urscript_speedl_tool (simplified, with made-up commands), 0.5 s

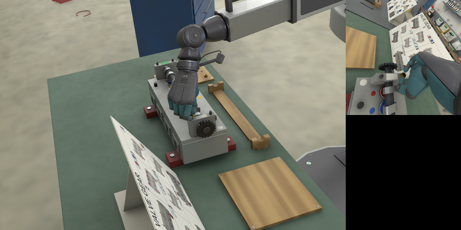R -29 702 1041, -1 100 2, -31 2 -95, 3, tips 18 32 104, 18 64 104, 7 36 84, -8 31 77, -18 32 69. Base. Camera 850, -6 55 83, 99 12 0

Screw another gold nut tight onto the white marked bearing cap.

speedl(in_tool([0.003, 0.006, 0.005, 0.00, -0.01, -2.02]), a=5)
rq_move(248)
set_thumb([0.000, 0.000, 0.000])
set_index([0.000, 0.000, 0.000])
set_middle([0.000, 0.000, 0.005])
set_ring([0.000, -0.001, 0.003])
set_little([0.000, 0.000, 0.000])
set_base([0.000, 0.000, 0.000])
